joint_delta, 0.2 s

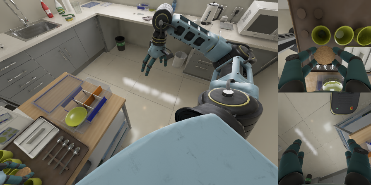R joints 62 75 -45 118 -88 109 130, 399 -330 231, 0 0 -100, 0 100 0, 112, tips 19 -66 131, 19 66 131, -19 66 131, -19 -66 131. L joints 63 105 -76 137 -94 77 63, 298 371 112, -1 0 -100, 86 51 0, 38, tips 19 27 131, 19 -27 131, -19 -27 130, -19 27 131. Torso joints 710. Base. Camera 111 -38 578, 46 -31 -83, -55 -83 0

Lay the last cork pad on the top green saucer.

R500501500501501499500500r500500500 L513316548451485587626486t500493499i500512497m500512497r500488497 B500500500
